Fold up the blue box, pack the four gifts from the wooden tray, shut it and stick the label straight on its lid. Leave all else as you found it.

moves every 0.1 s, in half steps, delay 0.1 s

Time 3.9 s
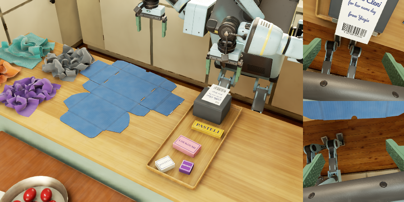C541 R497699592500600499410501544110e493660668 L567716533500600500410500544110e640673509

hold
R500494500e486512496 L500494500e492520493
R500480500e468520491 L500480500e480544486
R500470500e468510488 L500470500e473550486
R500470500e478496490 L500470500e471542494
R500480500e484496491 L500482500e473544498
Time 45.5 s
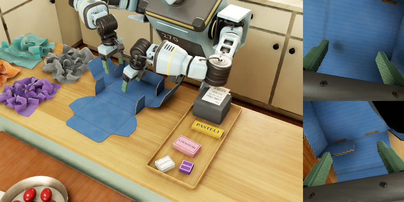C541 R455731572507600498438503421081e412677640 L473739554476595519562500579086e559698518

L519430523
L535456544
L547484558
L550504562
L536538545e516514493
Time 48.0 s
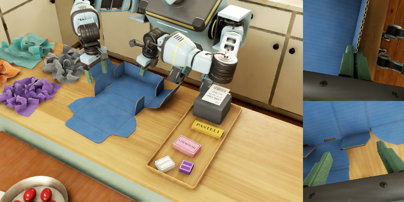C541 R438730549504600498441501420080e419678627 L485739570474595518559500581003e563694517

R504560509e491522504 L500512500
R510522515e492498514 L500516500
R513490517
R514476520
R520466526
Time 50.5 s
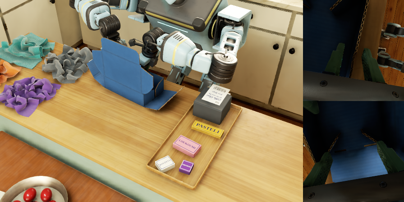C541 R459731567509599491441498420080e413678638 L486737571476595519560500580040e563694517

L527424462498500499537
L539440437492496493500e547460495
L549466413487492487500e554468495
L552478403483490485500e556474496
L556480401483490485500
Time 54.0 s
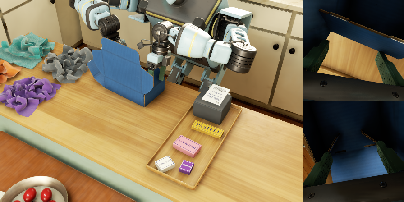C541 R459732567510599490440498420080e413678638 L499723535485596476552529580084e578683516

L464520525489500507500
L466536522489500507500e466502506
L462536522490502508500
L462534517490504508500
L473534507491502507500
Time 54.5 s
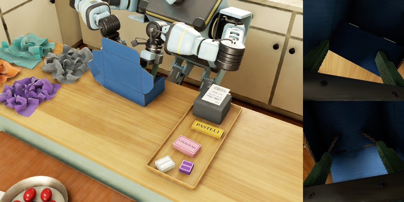C541 R459731567510599490440498420080e413678638 L489728542478592466551540576084e568682518

L491530495492496505500
L518520478495488504500
L534510466499482502500
L535506467500482500500
L528506472499486497500
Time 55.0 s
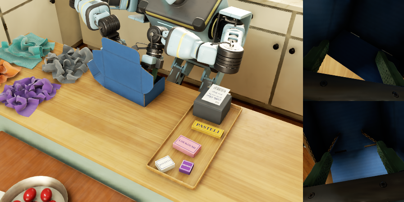C541 R459731567510599490440498420080e413678638 L491732540477589461544545578084e567684517

L517512482499496497500
L515518483
L519516479499506495500
L523514476497506494500
L521516480497506494500
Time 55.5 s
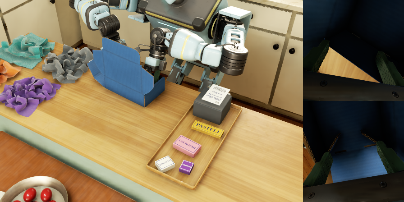C541 R459731567511599489440498420079e413678638 L494733537477589462540545580084e571686516

L515520483495506492500
L510530487495508492500
L509540489495508492500e504510498
L505546491497508494500
L502550492501506491500
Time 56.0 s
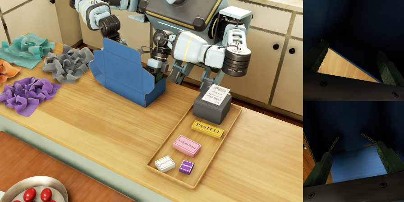C541 R460731567511599489440498420079e413678638 L495735536474588460543548576085e574687515

L501550494506500490500
L499550495509496489500
L499550495512494488500
L499548495513494487500
L500548496514496488500
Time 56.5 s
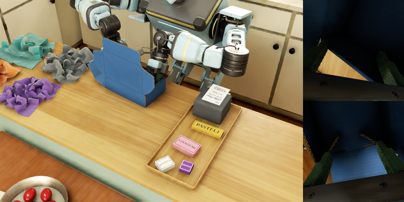C541 R460731567510599489439498420079e413678638 L495736536474585455540552575087e572687516

hold
hold
L496514500517502487500
L492482502520506486500
L484460507525510485500
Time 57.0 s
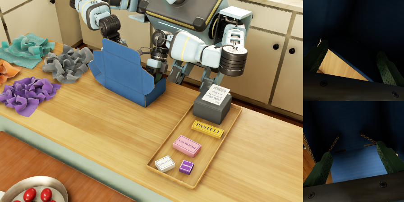C541 R460731567511599489439498420079e413678638 L495735537476587456541550576084e571686516

L483448506528512484500
L487458506524512486500
L494470506519510488500e494482506
L497478505516508489500
L496478502515506490500
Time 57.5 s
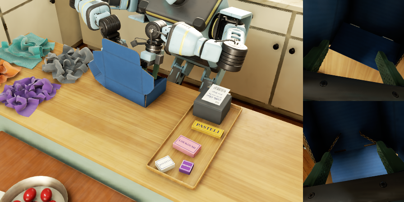C541 R460731567510599489439497420079e413678638 L492724539484596476554529579084e569682517

L497488501510504494500
L497498501
hold
hold
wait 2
L495504497
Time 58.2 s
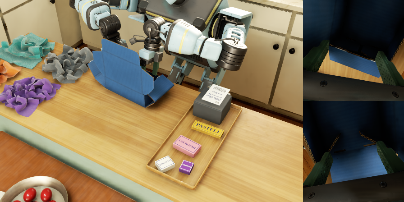C541 R460731567510599489439497421079e413678638 L492721540487597482556522579084e569681518

L493504496
hold
hold
hold
R492522505504500505505 L495526516513502501476
R494504503e505490496 L496550530527506502500
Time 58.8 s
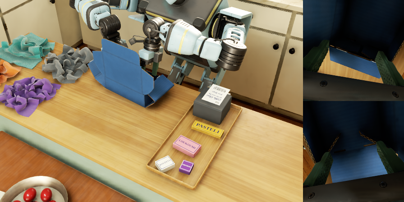C541 R460731567510599489439497421079e413678638 L492722539487597482556522579084e569681518

R494482503e507478500 L498562531530506501500
R492464505502500504500 L498566527526506499500
R471456525500506507500 L502578517521504496500
R442458547502512513500 L500586507513502494500
R426464559501514514500 L499582502508502495500e499540497
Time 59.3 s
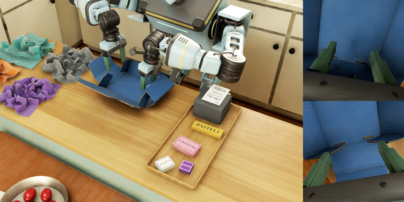C541 R456725569506599491438497422084e413674641 L491738546487599506560503580060e570694515

R423470559502514513500e482490570 L499566502
R504500498500500500500e501498498 L500500500
hold
R521510480
hold
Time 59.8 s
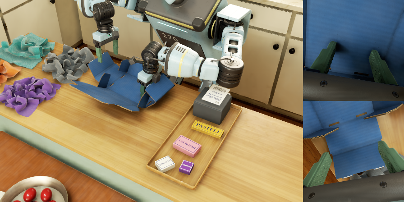C541 R448720576500600490434493425084e411672648 L491747547489599509561500579060e570698515

hold
R540506519503494495482 L500506500
R577514534507488492500 L501512498
R576532533506490494500 L500516500
R556548524506492494500 L500520500
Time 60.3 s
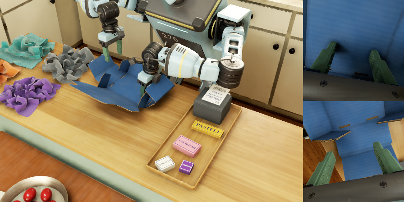C541 R454721578503600492436496423069e412672647 L491747547489599509561500579059e570698515

R530546513e501512487 L501522498
R507532500
R487516483
R477506468
R471504462
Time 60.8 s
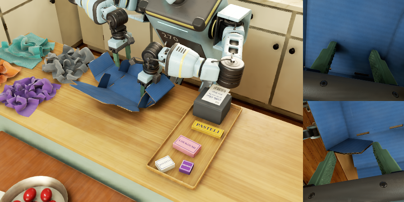C541 R464731582506600496440500420067e412675644 L491747547489599509561500579059e570698515

R471510462 L497516501
R474518466 L481486509502500501500
R478522471 L460450521504500505500
R485518482 L445424526505500508500
L449420528505500508500
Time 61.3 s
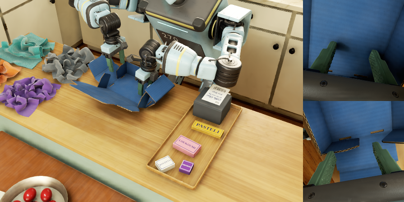C541 R457731573507600496440501420066e412678640 L487742549488599510561500579060e566697516

R495514497 L464430537507498509500e469462514
L486446552507498509500
L517472566507500509500
L540500570505500508500
L537538552505500508500
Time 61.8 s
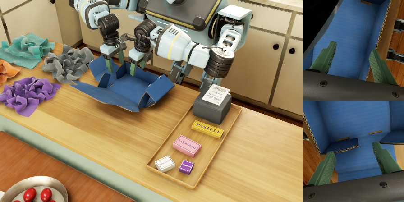C541 R457731572508600497440502420067e412678640 L481726562480597515560500580060e560689518

L520564533507500509500
L508550514
hold
hold
hold
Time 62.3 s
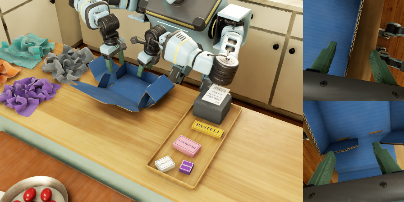C541 R457731572508600497440502420067e412678640 L487735570475595518560500580060e564696517

hold
hold
L499500497
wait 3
R495514497497500505513 L498514496500500500460e500500500
Re502496501 L497526494500500500460
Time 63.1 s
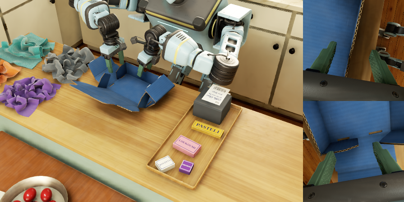C541 R457731572508600497440502420067e412678640 L487735570475595518560500580059e564696517

L498520496500500500460
L498508499500500500461
hold
R499510502
R497476501500500504500
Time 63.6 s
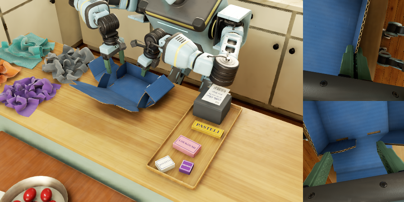C541 R457731572507600496440501420079e413677640 L487739569475595518560500580003e564697516

R494442494
R476440470500500504500
R458464445
R447492429501500503500e521500461
R449514433501500503500e520508458
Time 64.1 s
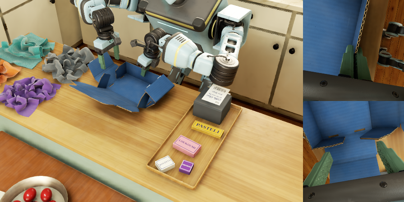C541 R450721564505600497440501420080e415674637 L487739569475595518560501580003e564697516

R467548457501500503500e508524470 L500504500
R489570487501500503500e496532486 L500508500
R514550520e489518507 L500512500
R530514543e486498524 L500514500
R537504552e486490531 L500516500
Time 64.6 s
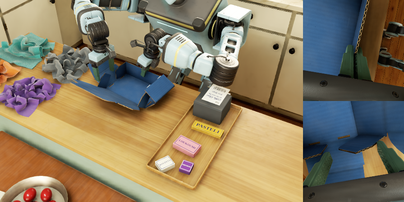C541 R447730559503600497440499420081e417678631 L487739569475595518560501580003e564697516

R536512549
R531522542
R526524534
R525520517501500494500
R530520504498498492500
